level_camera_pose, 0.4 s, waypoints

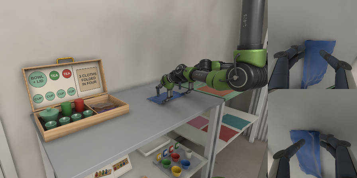R 344 398 1131, -21 94 27, 57 34 -75, 38, tips 0 -28 145, 12 26 147, -12 27 147. L 171 398 993, -22 94 27, -63 -35 69, 38, tips 0 28 145, 12 -27 147, -12 -27 146. Base. Camera 1290, 0 32 95, 100 1 0
R586599533479594527557534425038t500500500i500500500m500500500 L543599498478594527437465569038t500500500i500500500m500500500 B500500500

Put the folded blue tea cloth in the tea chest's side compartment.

R597587539491599511548514413043t500497500i500503500m500503500 L549590503491599512408487537043t500503500i500497500m500497500
